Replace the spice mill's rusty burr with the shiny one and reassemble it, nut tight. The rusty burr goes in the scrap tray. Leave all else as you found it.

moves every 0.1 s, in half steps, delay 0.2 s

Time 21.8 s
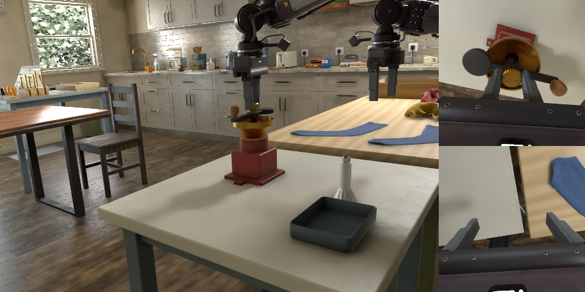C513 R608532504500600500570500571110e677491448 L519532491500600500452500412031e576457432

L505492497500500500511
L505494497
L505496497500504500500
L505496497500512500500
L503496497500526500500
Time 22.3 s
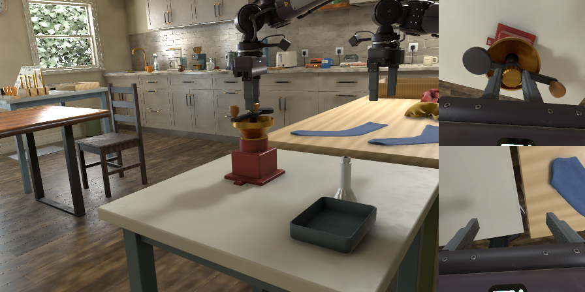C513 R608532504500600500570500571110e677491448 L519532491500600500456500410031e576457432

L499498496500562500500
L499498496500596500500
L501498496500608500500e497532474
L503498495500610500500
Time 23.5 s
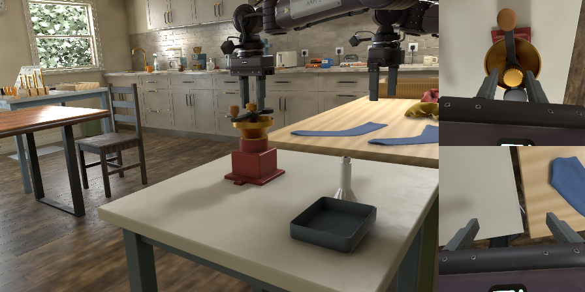C513 R608532504500600500570500571110e676491448 L519532491500600500442500582042e575470420

L501498498500610500500
L501498498500610500500
L501496498500612500500
L502498499500612500500
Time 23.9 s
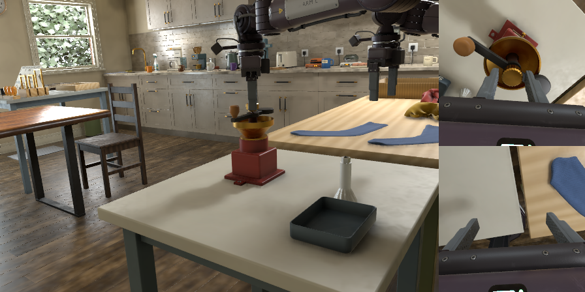C513 R608532504500600500570500571110e676491448 L519532490500600500524500597042e573471417

L502498499500610500500
L503498497500610500500e469474506
L501498498499612498500
L503498497499610498500
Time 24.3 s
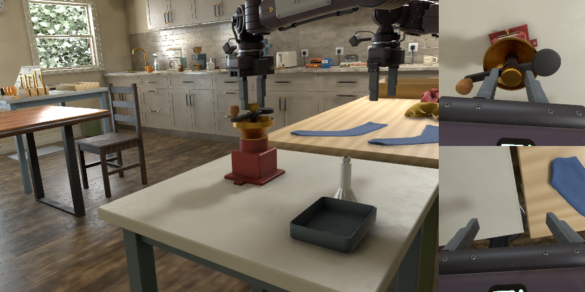C513 R608532504500600500570500571110e676491448 L519532491499600500589501545042e570469416

L503496497500610500500
L503498497500610500500
L501498498500610500500
L503496497500604500479
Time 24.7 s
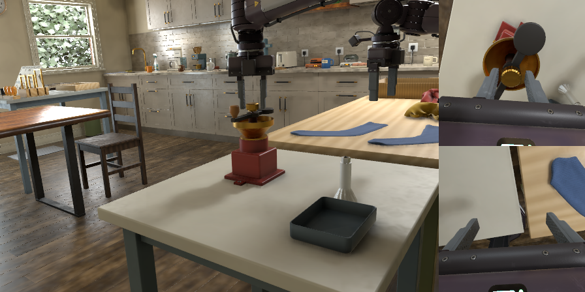C513 R608532504500600500570500571110e676491448 L519532491500600500593500462042e563463418

L503496497500568500500
L503498497500530500500
hold
L503496497500488500500
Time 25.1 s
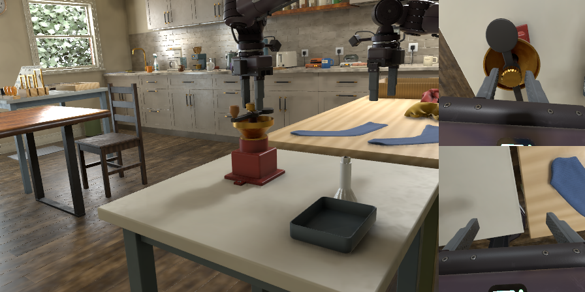C513 R608532504500600500570500571110e676491448 L519532491500600500552500415042e558457419

L503496497500448500500
L503496497502410499500
L503496497502394499500
L503496497500392500500
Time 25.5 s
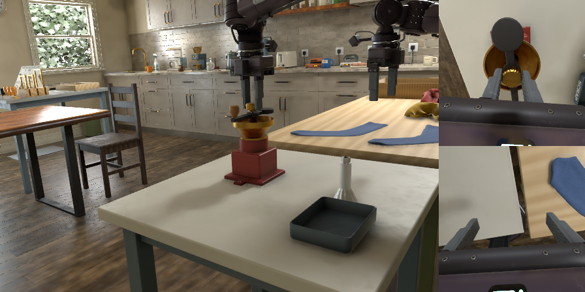C513 R608532504500600500570500571110e676491448 L519532491500600500565500424031e559458419

L503496497500392500500
L505496497500392500500
L505494497500392500500
L505494497500392500500
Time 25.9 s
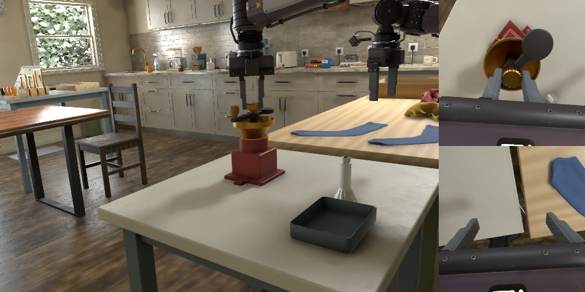C513 R608532504500600500570500571110e676491448 L519532491500600500600500506031e564465417

L505494497500392500500
L505494497502392499500
L505494497502392499500
L505494497499392498500
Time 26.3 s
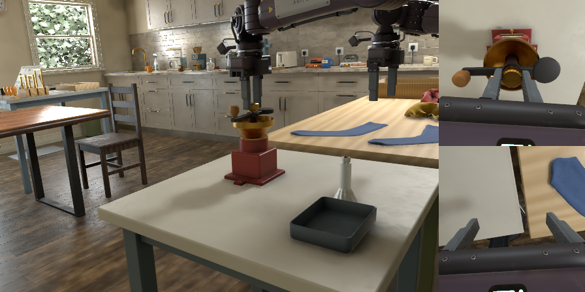C513 R608532504500600500570500571110e677491448 L519532491500600500562500578031e570470416

L505494497499394498500
L505494497500392500500
L505494497500392500500
L505494497500392500500
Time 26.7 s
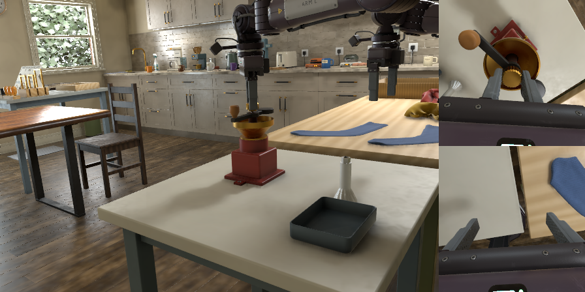C513 R608532504500600500570500571110e677491448 L519532491500600500485500599031e573471417

L506492498500392500500
L506492498500392500500
L506492498500394500500
L506492498500392500500
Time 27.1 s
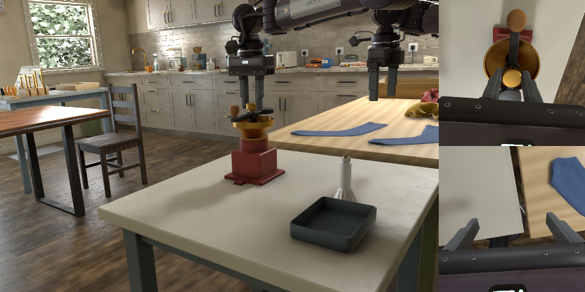C513 R608532504500600500570500571110e677491448 L519532491500600500416500555031e575470420

L506492498500392500500
L504492499500392500500
L503492497502392499500e498464530
L503492497500392500500e496466526
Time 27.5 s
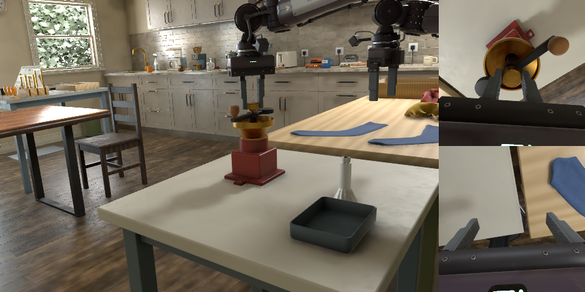C513 R608532504500600500570500571110e677491448 L519532490500600500403500476031e576465426

L503492497500392500500
L503492497500400500500
L503492497500438500500
hold
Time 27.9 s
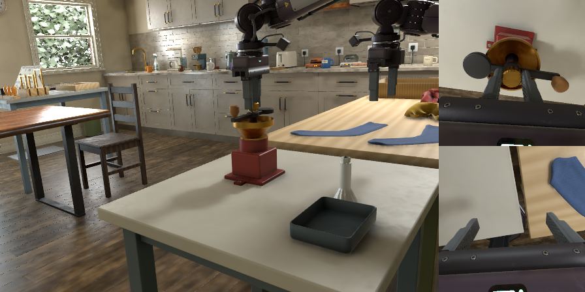C513 R608532504500600500570500571110e677491448 L519532491500600500452500412031e576458431

L503492497500498500500
hold
L503492497500500500511
L503494497500502500500
L503496497500504500500
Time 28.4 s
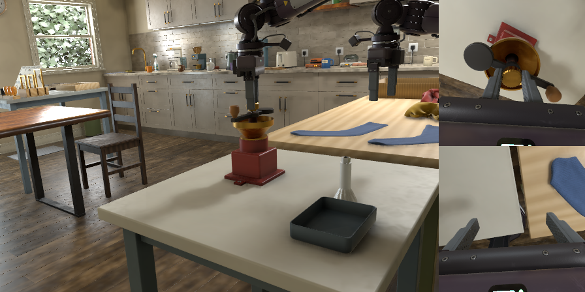C513 R608532504500600500570500571110e676491448 L519532491500600500469500405031e575456433

L503496497500512500500
L503500495500526500500
L501500496500560500500
L501498496500594500500e499524482
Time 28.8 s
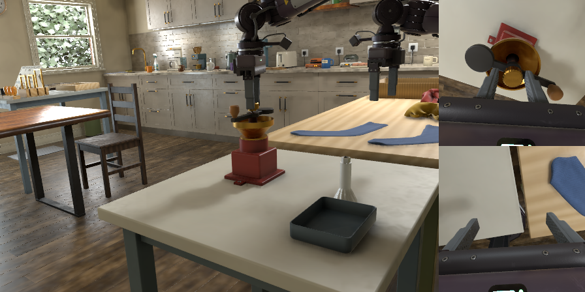C513 R608532503500600500570500571110e676491448 L519531491500600500462500407042e575455433

L501498496500608500500
L502498493500610500500
L503498495502612499500
L503498497502612499500
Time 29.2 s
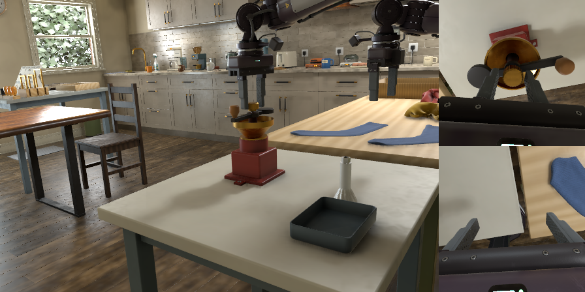C513 R608532504500600500570500571110e676491448 L519531491500600500411500454042e576461429

L501498498500610500500
L501498496500610500500
L501498496502610499500
L501498498502610499500
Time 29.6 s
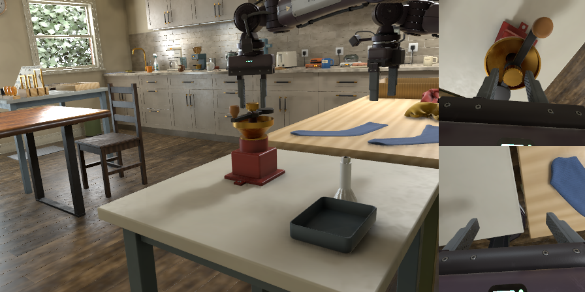C513 R608532504500600500570500571110e676491448 L519531491500600500407500537042e575467423

L501498498500610500500
L501498498500610500500
L501498498500610500500
L504498499502612499500
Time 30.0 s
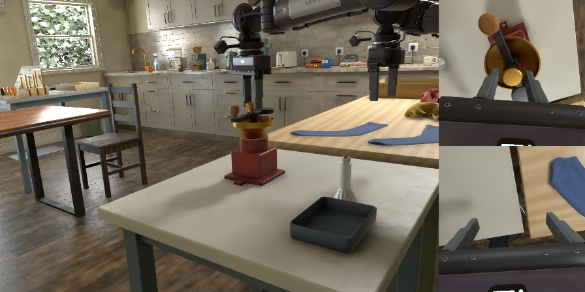C513 R608532504500600500570500571110e676491448 L519531490500600500467500595042e574470419

L501498498502612499500
L501498498500610500500
L502498499500610500500e472480503
L501498498500610500500
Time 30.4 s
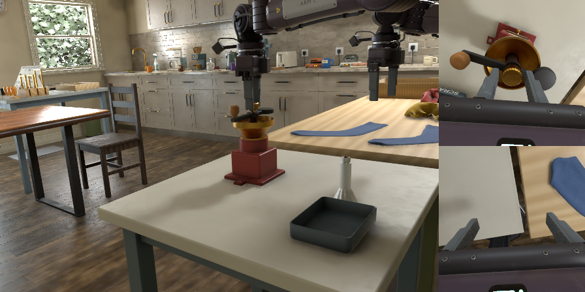C513 R608532504500600500570500571110e676491448 L519531490500600500550500586042e572471416

L501496498500610500500
L504498499500610500500
L503498497500612500500
L503498497500610500500
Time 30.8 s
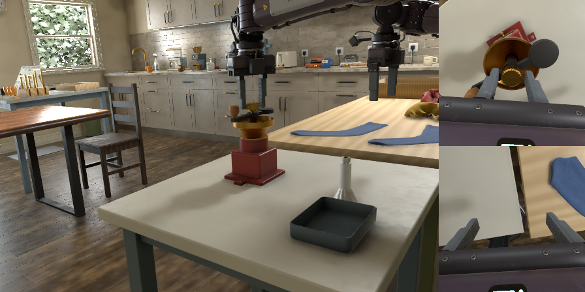C513 R608532504500600500570500571110e676491448 L519531491499600500598500519042e567468417

L503496497500610500500
L503496497499604498479
L503496497499570498500
L501498498500530500500
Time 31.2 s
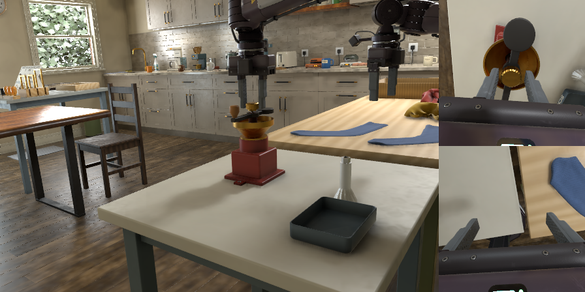C513 R608532504500600500570500571110e676491448 L519531491500600500579500439042e561462418

L503498497500504500500
L503496497500486500500
L503496497500446500500
L503496497500406500500
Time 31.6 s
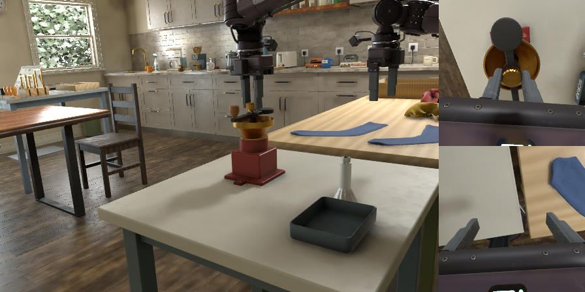C513 R608532504500600500570500571110e676491448 L519532491500600500565500424031e559458419

L503496497500388500500
L503496497500386500500
L505496497500386500500
L505496497500386500500
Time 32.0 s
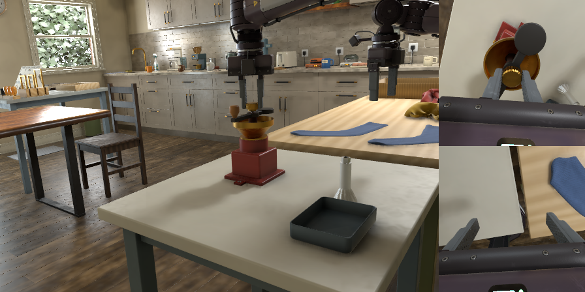C513 R608532504500600500570500571110e676491448 L519531491500600500599500484031e563463418

L505494497500384500500
L505494497500386500500
L505494497500386500500
L505494497500386500500
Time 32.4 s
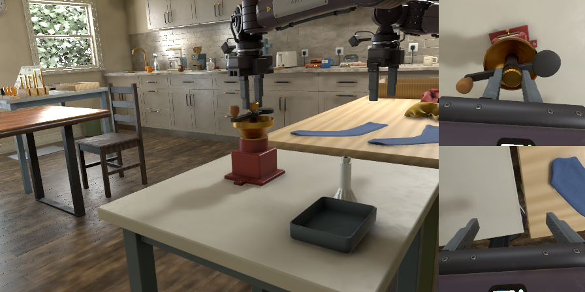C513 R608532504500600500570500571110e676491448 L519531491500600500575500566030e569469416

L505494497500386500500
L505494497500386500500
L505494497500384500500
L505494497500384500500
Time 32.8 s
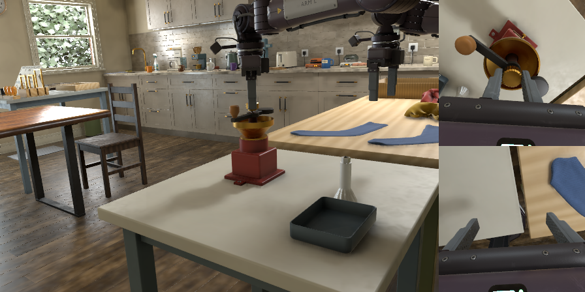C513 R608532504500600500570500571110e676491448 L519531491500600500497500600030e573471417

L505494497500386500500
L505494497500386500500
L505492497500386500500
L505492497500386500500
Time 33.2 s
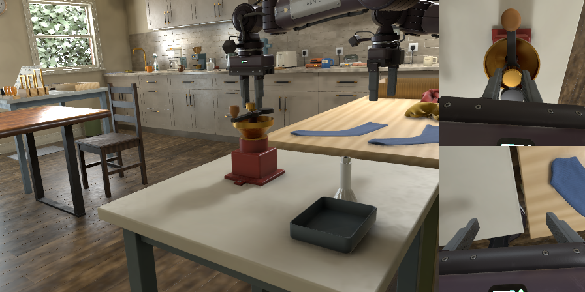C513 R608532504500600500570500571110e677491448 L519531491500600500421500561030e575470420

L505492497500386500500e498468532
L503492497500386500500e498464532
L503492497500384500500
L503492497500384500500
